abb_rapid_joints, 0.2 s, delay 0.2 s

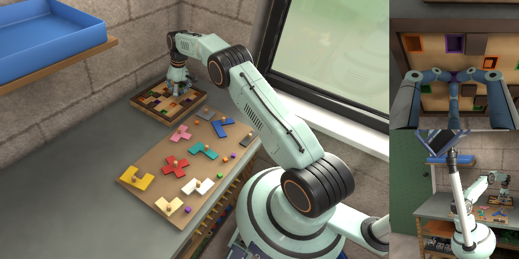R joints 119 71 43 10 71 -88, -376 -607 31, 0 0 -100, 82 -57 0, 13, tips 0 -15 133, 13 7 132, -13 6 133. Torso joints 196. Base. Camera 430 -88 737, -64 -33 -69, -51 86 7
MoveAbsJ [119.3,70.8,43.4,9.7,71.5,-88.3], vmax, fine, tool0;
g_MoveTo 13.0;
Set_thumb [0.0,-14.8,132.5];
Set_index [12.9,6.6,132.0];
Set_middle [-12.8,6.5,132.6];
Set_torso [195.5];
Set_base [0.0,0.0,0.0];

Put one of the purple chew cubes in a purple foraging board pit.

MoveAbsJ [119.3,70.9,43.5,9.7,71.3,-88.3], vmax, fine, tool0;
g_MoveTo 11.0;
Set_thumb [0.0,-13.8,132.5];
Set_index [11.9,6.6,132.0];
Set_middle [-11.8,6.5,132.6];
Set_base [0.2,0.2,0.0];
